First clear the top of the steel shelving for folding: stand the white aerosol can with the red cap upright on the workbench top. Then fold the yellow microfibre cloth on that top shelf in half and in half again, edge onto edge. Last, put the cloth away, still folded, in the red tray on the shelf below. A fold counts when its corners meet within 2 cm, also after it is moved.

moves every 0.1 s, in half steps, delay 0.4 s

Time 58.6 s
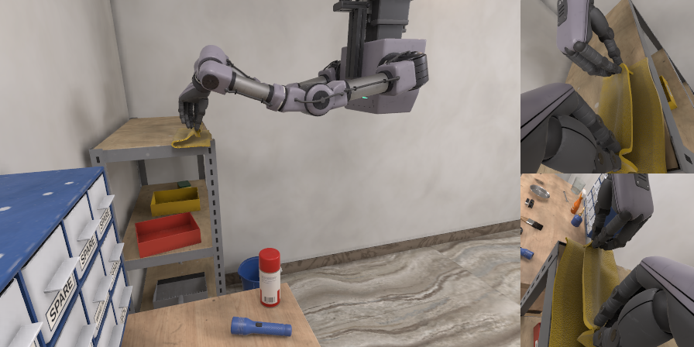C518 R440537521493600499472497404001t513535625i521551625m505551627r489547622l472548610e518520563 L447537484484599498558507419000t514463626i521448626m505448626r489453622l472452609e540516469

R500516500 L500514500
R500508500 L502510501
R505506506500498500500 L507506506501498498500
R509504511500496500500 L514504510501496496500
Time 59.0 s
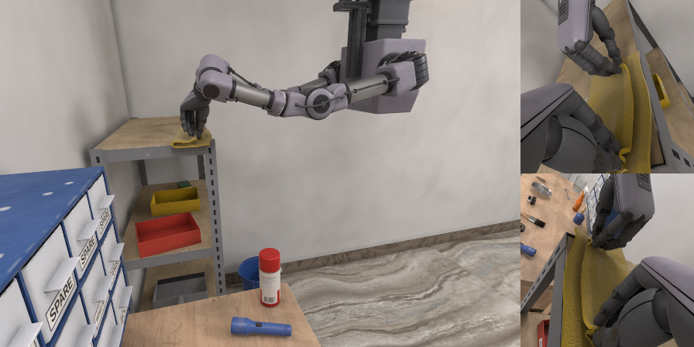C518 R441543521493600499472497404001t513535625i521551625m505551627r489547622l472548610e520525563 L447543484487599497558506419000t514463626i521448626m505448626r489453622l472452609e540519470

R514504515500496500500 L518504516501496496500
R516504517501496498500 L522504517502494494500
R516504517501494498500 L524504517502494494500
R516504517501494498500 L522504517502494494500
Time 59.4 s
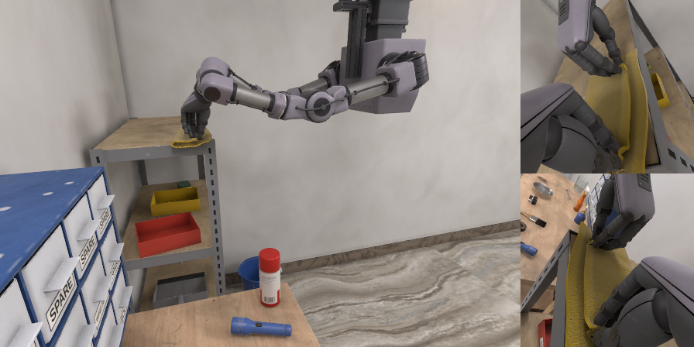C518 R441544521493600499473497404001t513535625i521551625m505551627r489547622l472548610e520526563 L448544485487599497559505420000t514462625i521448626m505448626r489453622l472452609e541521470

R514504515500494500500 L520504516502496494500
R513502512 L517502513502496494500
R508500509501498498500 L510500509
R503494505 L505494504
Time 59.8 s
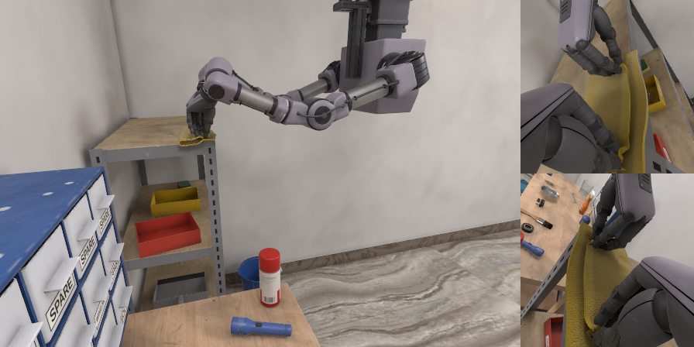C518 R444544525493600499477497403001t513535625i521551625m505551627r489547622l472548610e521530565 L453544488490599498563504422000t514462625i521448626m505448626r489453622l472452609e542527472

R498480501501500496500 L500478500501500496500
R496468499501500496500 L496466499502500494500
R488456497502500494500 L488458497
R487456496502502492500 L485458496501502496500
